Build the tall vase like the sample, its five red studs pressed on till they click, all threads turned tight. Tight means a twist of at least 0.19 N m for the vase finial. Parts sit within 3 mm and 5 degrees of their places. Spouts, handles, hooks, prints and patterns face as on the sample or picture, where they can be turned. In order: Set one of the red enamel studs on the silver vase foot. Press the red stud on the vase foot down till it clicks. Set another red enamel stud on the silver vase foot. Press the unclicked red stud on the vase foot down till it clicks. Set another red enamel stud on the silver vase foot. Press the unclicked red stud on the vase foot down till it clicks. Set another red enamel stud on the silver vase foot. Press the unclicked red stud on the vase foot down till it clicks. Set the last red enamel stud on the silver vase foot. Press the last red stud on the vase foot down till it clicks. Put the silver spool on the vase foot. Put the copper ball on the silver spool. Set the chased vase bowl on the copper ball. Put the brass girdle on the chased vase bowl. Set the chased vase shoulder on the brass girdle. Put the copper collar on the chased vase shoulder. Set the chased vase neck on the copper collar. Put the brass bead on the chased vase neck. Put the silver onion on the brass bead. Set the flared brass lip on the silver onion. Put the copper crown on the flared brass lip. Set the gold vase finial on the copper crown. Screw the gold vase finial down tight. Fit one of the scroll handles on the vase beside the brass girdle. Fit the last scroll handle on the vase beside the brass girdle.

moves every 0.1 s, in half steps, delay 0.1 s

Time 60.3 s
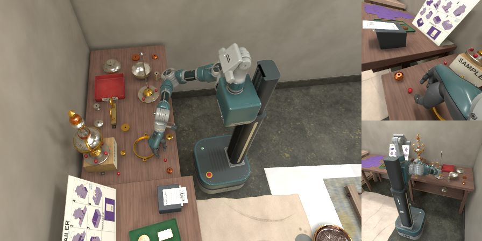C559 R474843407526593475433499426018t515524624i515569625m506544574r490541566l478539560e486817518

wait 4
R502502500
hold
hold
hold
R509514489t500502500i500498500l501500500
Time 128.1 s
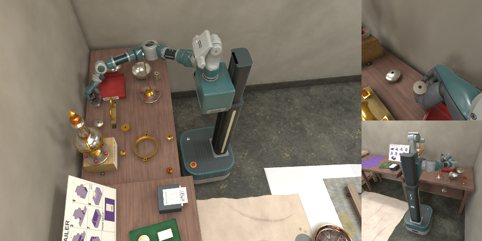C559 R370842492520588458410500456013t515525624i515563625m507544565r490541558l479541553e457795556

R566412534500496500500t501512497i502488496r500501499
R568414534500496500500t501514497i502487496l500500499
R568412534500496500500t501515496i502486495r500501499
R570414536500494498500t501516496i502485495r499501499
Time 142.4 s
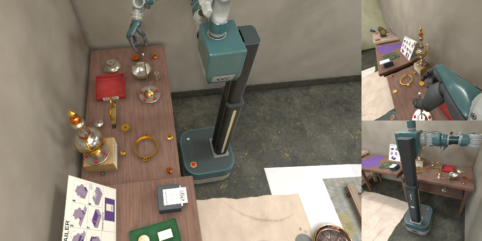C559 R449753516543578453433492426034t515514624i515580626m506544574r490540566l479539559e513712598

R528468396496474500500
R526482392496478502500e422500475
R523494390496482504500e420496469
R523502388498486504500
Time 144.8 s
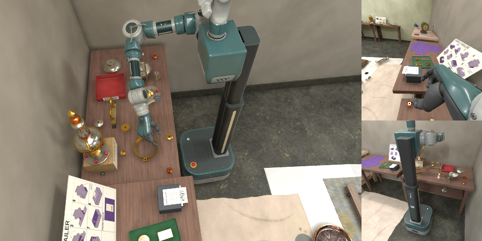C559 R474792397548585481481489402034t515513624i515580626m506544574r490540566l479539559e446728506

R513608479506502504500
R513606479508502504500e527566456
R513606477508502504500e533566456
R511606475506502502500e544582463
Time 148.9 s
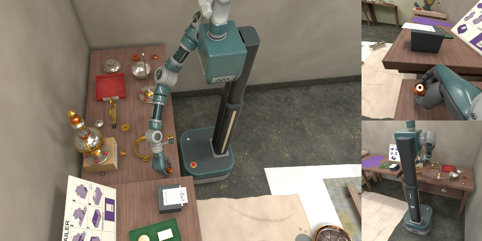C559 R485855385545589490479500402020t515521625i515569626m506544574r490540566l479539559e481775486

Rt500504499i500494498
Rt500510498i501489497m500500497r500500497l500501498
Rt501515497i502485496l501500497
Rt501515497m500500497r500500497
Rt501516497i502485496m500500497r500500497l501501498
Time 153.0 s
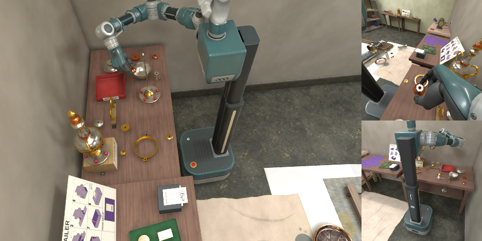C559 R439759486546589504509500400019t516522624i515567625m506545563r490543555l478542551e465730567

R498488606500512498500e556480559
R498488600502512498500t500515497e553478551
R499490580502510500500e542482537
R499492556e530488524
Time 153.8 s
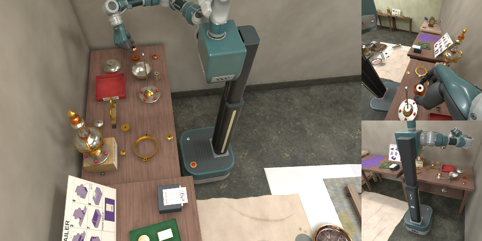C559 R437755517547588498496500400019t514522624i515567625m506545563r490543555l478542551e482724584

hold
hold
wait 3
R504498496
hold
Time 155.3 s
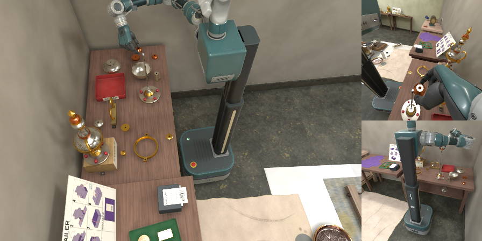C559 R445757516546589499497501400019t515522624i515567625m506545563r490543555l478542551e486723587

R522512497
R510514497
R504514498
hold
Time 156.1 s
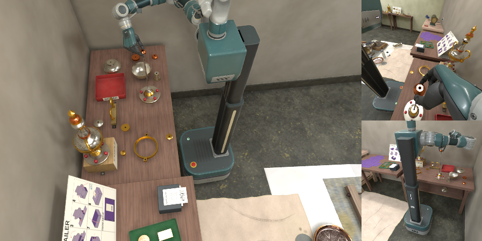C559 R449760516546589499496501400019t515522624i515567625m506545563r490543555l478542551e489723589

R502524498
R502552498
R502576498
R504588498
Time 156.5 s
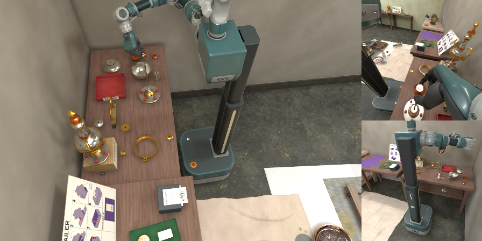C559 R449767516546589499496501400019t515522624i515567625m506545563r490543555l478542551e490725589

R504594498
R502594498e493524490
R502594496e491524489
R504594496
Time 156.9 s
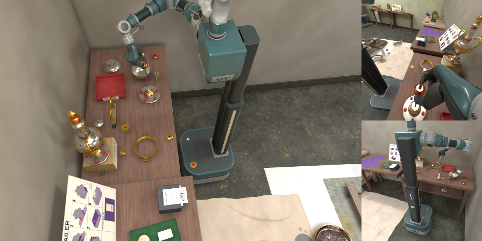C559 R449788516546589499497501400019t515522624i515567625m506545563r490543555l478542551e489730587

R504594498
R502594498
R502594498
R502594498
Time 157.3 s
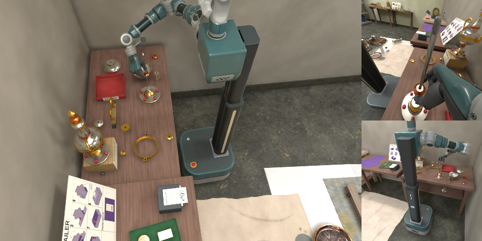C559 R449811516546589499497501400019t515522624i515567625m506545563r490543555l478542551e487740583

R504592496
R504590496
R504576498e488532475
R504558498
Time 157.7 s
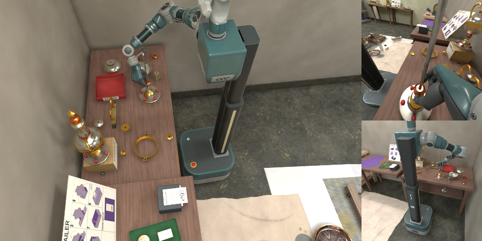C559 R449828515547589499497501400019t515521624i515566625m506545563r490543555l478542551e486747578

R502538496
R502524498
R502510496
hold
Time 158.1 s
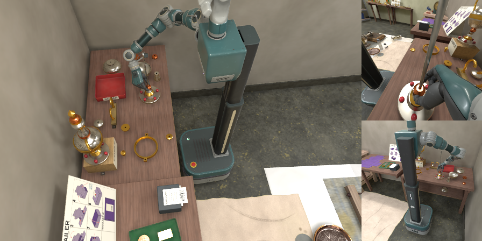C559 R449836515546589499497501400019t516521624i515566625m506545563r490543555l478542551e484751575

R504502498
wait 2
Rt501508499i501494499
Rt499500500i500499500
Rt500499500i500501500
Rt500499500i500502500
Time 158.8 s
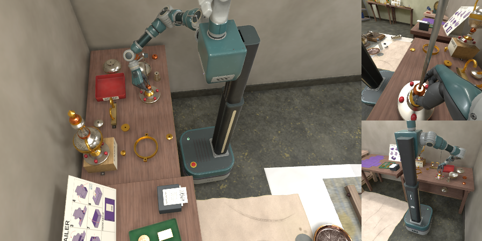C559 R449836515546589499497501400022t516519625i515567625m506545563r490543555l478542551e484751574

Rt500499500i500503500
Rt500498500i500503500
Rt500492500i500510500m500499504r500498504l500499503
Rt499493500m500498507
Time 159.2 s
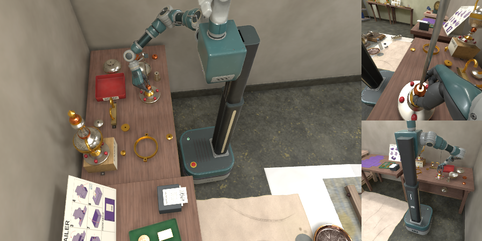C559 R449836515546589499497501400025t516518625i515570625m506545563r490543556l478542551e484751575

Rt499497500i500507500m500498507r500498507l501498506
Rt499501500m500500506l500499504
R488492499m500500505r500500503l500500503
R466484500i500501500r500500502l500500502
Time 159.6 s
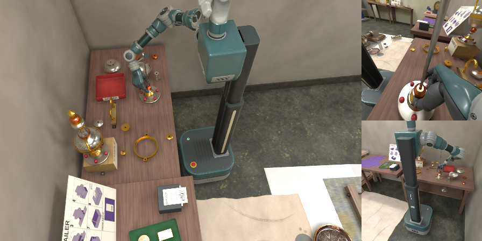C559 R449836515546589499497501400033t515513625i515578625m506543571r490541563l478540556e484751575

R446478509502508500500m500500502r500500502
R443476525506520498500
R454480541508534494500r500500502l501500501
R471488554507546492500
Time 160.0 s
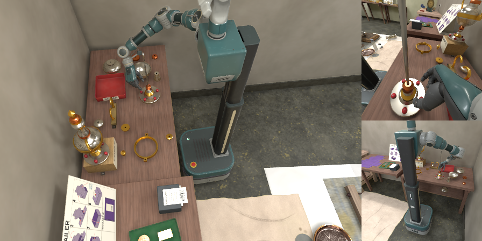C559 R437831520548588495483504402032t515514625i515579625m506543574r490541565l478540558e481750573

R484494559507552492500r500499501
R488496561507554490500l500499501
R486496561507554490500
R486496561505554488500e524478527
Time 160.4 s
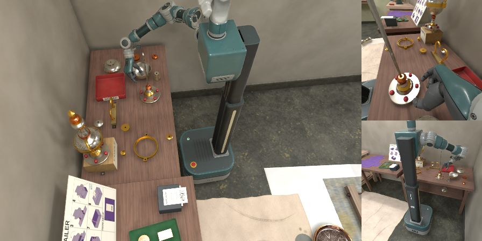C559 R433830533550584480447512416032t515514625i515579625m506543574r490540566l479539559e488746580

R486496559503552488500
R488496559503552490500
R491496551501544490500
R494496536500534492500
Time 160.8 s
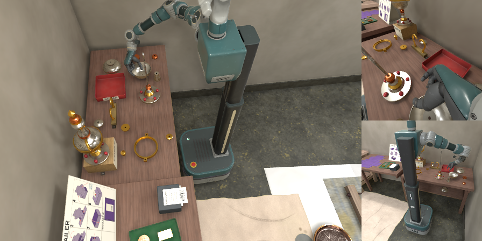C559 R430830545547580464422519441032t515514625i515579625m506543574r490540566l479539560e493742585

R495498520500520496500
R500498508
hold
hold
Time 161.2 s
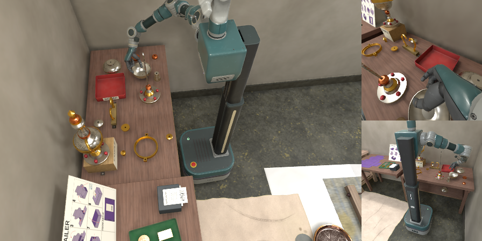C559 R429829547545579459417520448032t515514625i515579625m506543574r490540566l479539560e494741586

hold
Ri500502500m500500501
Rt500494501i501508501m499501512r500499505l501500501
Rt500485501i503516501m498512533r499502527l501498514
Rt500478499i505522499m498541547r496528551l499510538
Rt500480498i505516499m499555539r496557549l494542547
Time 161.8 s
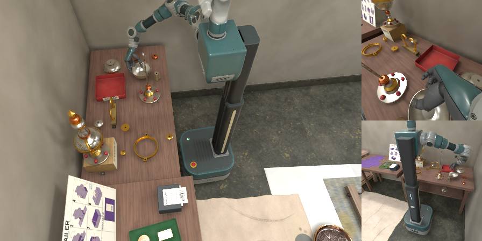C559 R429829547545579459417520448050t515504626i517591626m505547597r490538583l480537568e494741586

Ri503511498m500546518r497557529l492562529
Rm500528503r501538506l494552507
Rm500513499r501519498l499526495
Rr501511498l500509496
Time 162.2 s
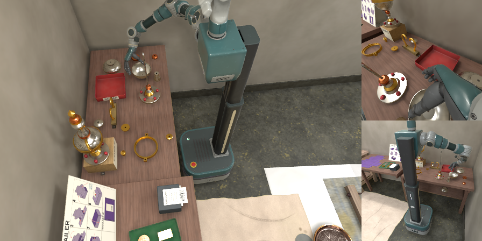C559 R429829547545579459417520448096t515489623i521606624m504602626r487599623l472597606e494741586

Rr500506499l500506497
R496498502500508500500t500510501i500495501m500494499r500494500l500497502
R484500507500518498500t500516502i500489502m500488500r500488500l500492504
R473500518498530494500t500516501i500488501m500488500r500488500
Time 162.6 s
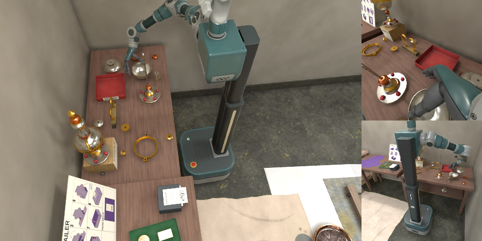C559 R428829548544579458415521451095t515493624i521603625m504603625r487602622l472600605e494741586

R464502530496542492500t500512500i500488500m500487500r500489500l500492503
R465506544496552492500t500511500i500490500m500488500r500488500l500490502
R473512554493558490500t500513500i500490500m500488500r500488500l500487501
R488514567491560491500t500512500i500489500m500488500r500488500l500487500
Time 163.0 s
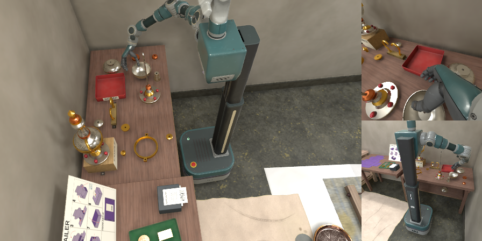C559 R421830553534576445406524475066t515508624i521589626m504588625r488589622l472589609e495742586

R501518576491560491500t500504500i500490500m500489500r500489500l500496500
R511518579491558491500t500502500i500494500m500495500r500495500l500496500e537518508
R515516577490552493500t500502500i500495500m500496500r500496500l500498500e538524504
R518514565490542495500t500499500i500499500m499500500e532524500
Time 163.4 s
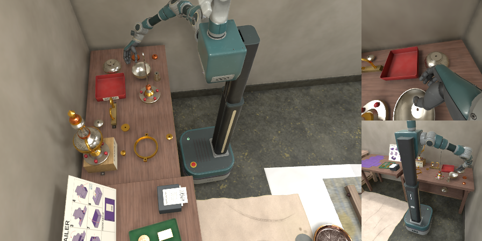C559 R419834571509569428407532519044t515518625i521577626m504575625r488575622l472577609e503745588

R513510545494530496500t500508499i500494499m500497500e522520499
R510506525496518496500t500502500i500498500m500499500e512516497
Rt500508498i500495499m500498499
Rt500498500i500501500m500500501
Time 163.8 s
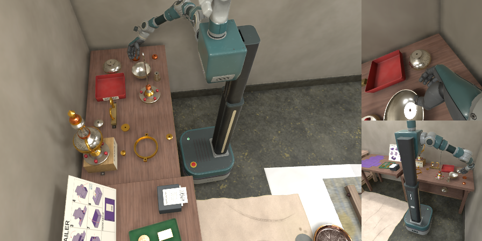C559 R420836580497565424414537535036t515522624i521573625m504573625r488574622l472576609e506747588

Rm500500501
Rm500501500
hold
hold
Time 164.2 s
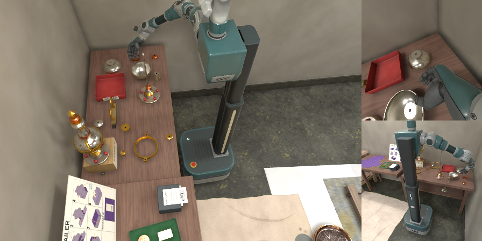C559 R420837579497565424414537535038t515521624i521573625m504574625r488574622l472576609e506747588

hold
R501512484
R500528468e503534480
R499538458502500502500
R500538460
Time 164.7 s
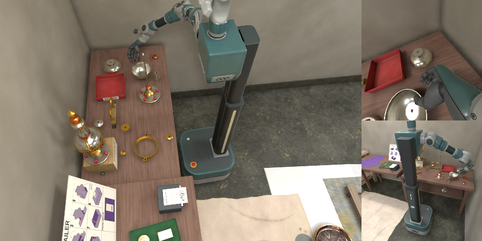C559 R420841575497565424414536535038t515521624i521573625m504574625r488574622l472576609e506750587

R500530466
R500522474
R501516478
R503514480
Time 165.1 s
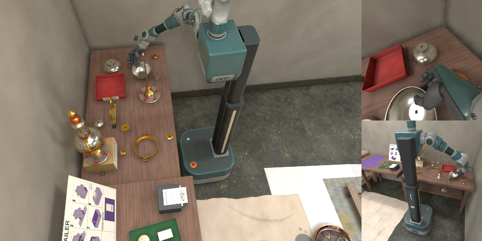C559 R419847569496566425413536535038t515521624i521573625m504574625r488574622l472576609e506756583

R503508486
hold
hold
Rt500502500i500498500m500498500r500497500l500497500
Rt500505500i500496500m500496500r500495500l500495500
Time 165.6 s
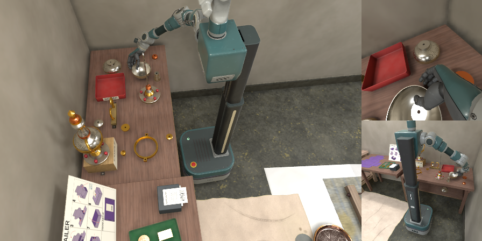C559 R419849567496566425413536535038t515521624i521573625m504574625r488573622l472575609e506757582

Ri500496500m500496500r500495500l500495500
Rt500504500i500496500m500496500r500495500l500495500
Rt500503500i500496500m500496500r500495500l500495500
Rt500503500i500496500m500496500r500495500l500495500
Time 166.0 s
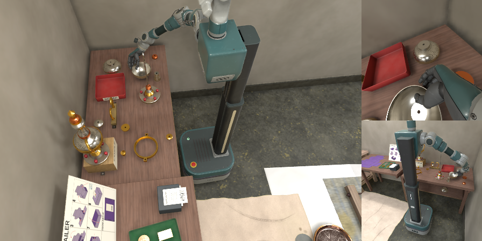C559 R419849567496566425413536535027t515526624i521568625m504568625r488567622l472569609e506757582

Rt500503500i500496500m500496500r500494500l500495500
Rt500504500i500496500m500496500r500494500l500495500
Rt500504500i500496500m500496500r500494500l500495500
Rt500504500i500495500m500496500r500494500l500495500
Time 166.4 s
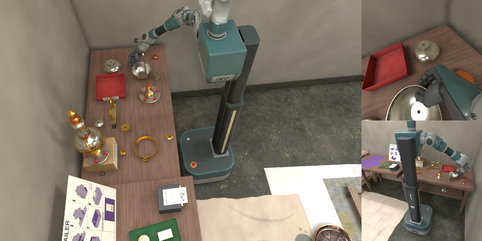C559 R419849567496566425413536535018t515530624i521563625m504563625r488559622l472562609e506757582

Rt500504500i500495500m500496500r500494500l501495500
Rt500504500i500495500m500496500r500494500l501495500
Rt500504500i500495500m500496500r500495500l500495500
Rt499504500i500495500m500495500l500495500
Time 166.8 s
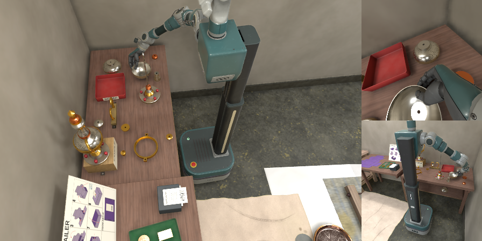C559 R419849567496566425413536535008t516535624i521557625m504559625r488552622l472556609e506757582

Rt499504500i500495500m500495500
Rt500504500i500495500m500495500
Rt500505500m500495500
Rt500501500i500498500m500500499r500498500l500498500
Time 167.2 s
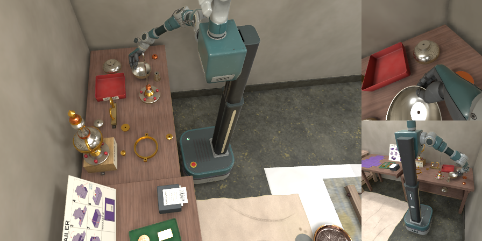C559 R419849567496566425413536535001t515538625i521553626m504554625r488551622l472553609e506757582

Rt502518493i499491496m500497498r500497500l500497500
Rt505533483i498482491m501492495
Rt507542474i498476487m501488494
Rt506539475i497476487r502492496
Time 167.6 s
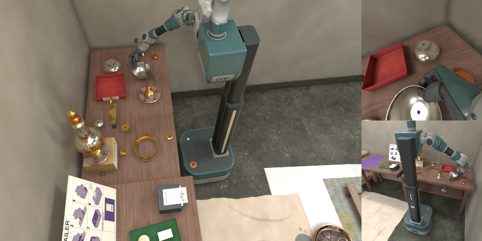C559 R419849567496566425413536535000t515541624i523552626m504554625r487550623l472550609e506757582

Rt506539475i496475486m501487493l500499500
hold
Rt506539476r501494497
hold
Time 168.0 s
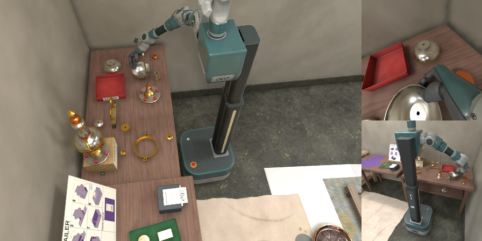C559 R419849567496566425413535535000t516541623i521552626m508553625r488548622l472549609e506757582

hold
R502496500
hold
hold
R502496498
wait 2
R502472498
R502444498t506539476m497487493
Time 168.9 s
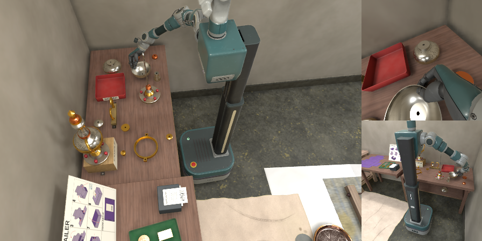C559 R419847567496566425413536535000t516541623i521552626m508553625r488548622l472549609e507756583

R502424496500496500500
R501416490500492500500
R495402482500482502500m496486492e496430530
R492394472500474502500
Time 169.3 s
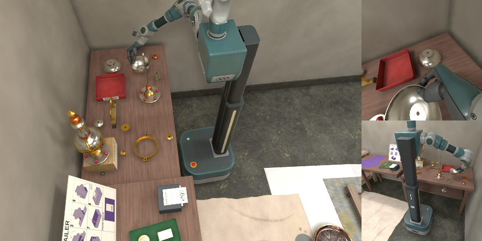C559 R419829565501566425411535530000t516541623i521552626m508553625r488547622l472549609e508741591

R490390467500468502500
R492390462500466502500t507539476m499488494
R490390463500464504500
R490390463500464504500i497474486m501489495
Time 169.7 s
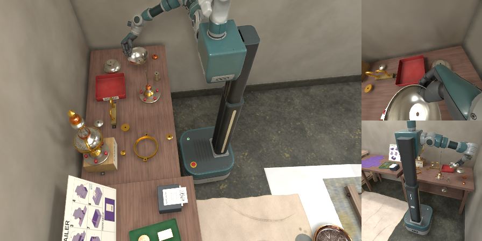C559 R417807558517567428406532508000t515542623i521552626m502552625r488547621l472549609e506730594

R490390465500466504500m502491495
R492390462500466502500
R492388462500464502500m501489494
R492390462498464502500
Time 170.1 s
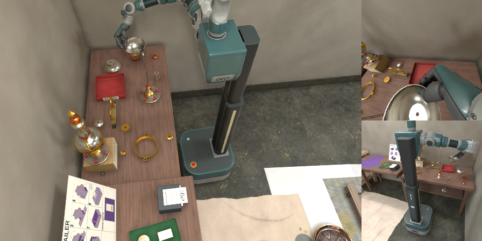C559 R416786552531568434406530487000t516542623i522552626m503552625r488547621l472549609e504727595

R492390460498466504500
R492392460498466504500e451508479
R494394462498466502500t506539476m499488493r500496498e446504475
R494402464498468502500e440508470
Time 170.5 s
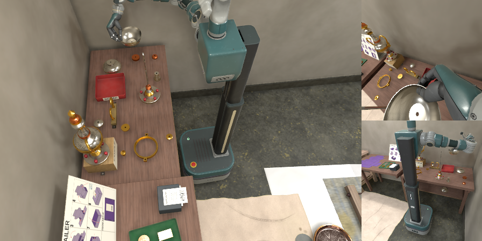C559 R414761544547569445412527460000t516542623i522552626m505552625r488547621l472549609e494728590

R496422472500476502500e450506473
R499444480500484500500m501489494r501495498e463502478
R501470490500490500500e479498487
Re490502493
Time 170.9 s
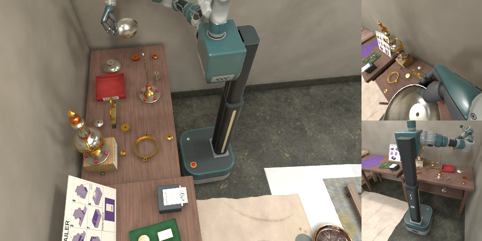C559 R413749540553570451418526449000t515542623i522552626m503552625r488546621l472549609e487728587

hold
hold
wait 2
R504498496500500498500
hold
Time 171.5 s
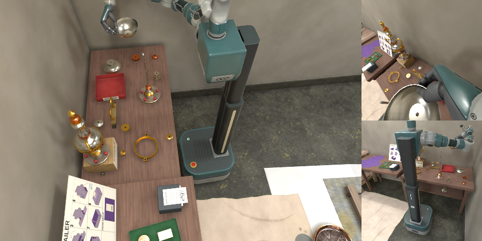C559 R413748540553570452419526448000t515542623i522552626m503552625r488546621l472549609e486728586

hold
Ri497473485
hold
hold
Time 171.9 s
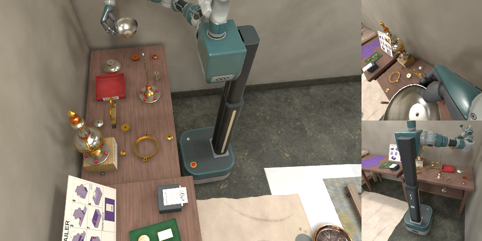C559 R413748540554569451419527448000t515542623i521552626m503552625r488546621l472549609e486729586

hold
R504500498
hold
hold
hold
